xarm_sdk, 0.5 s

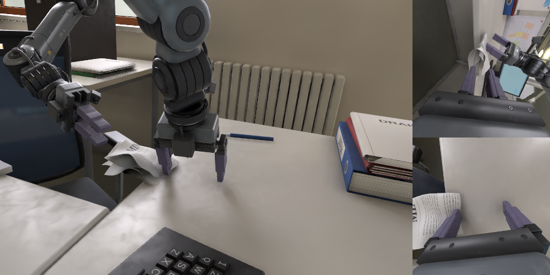R 501 -39 21, 6 37 -93, 100 -4 5, 94. L 296 -6 54, 85 -38 -36, 31 -19 93, 27. Base. Camera 599 -557 291, -14 92 -36, 98 18 7
right.set_servo_cartesian([501.1, -39.2, 20.7, 177.1, -21.9, 89.0])
right.set_gripper_position(850)
left.set_servo_cartesian([295.7, -5.9, 53.7, 111.0, -2.6, 65.0])
left.set_gripper_position(240)
base.move(0.0, 0.0, 0.0)

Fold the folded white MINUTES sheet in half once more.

right.set_servo_cartesian([500.2, -39.2, 18.7, 176.8, -21.8, 89.1])
left.set_servo_cartesian([303.0, 17.5, 51.0, 114.1, -25.9, 64.5])
left.set_gripper_position(588)
base.move(-0.1, -0.1, 0.0)
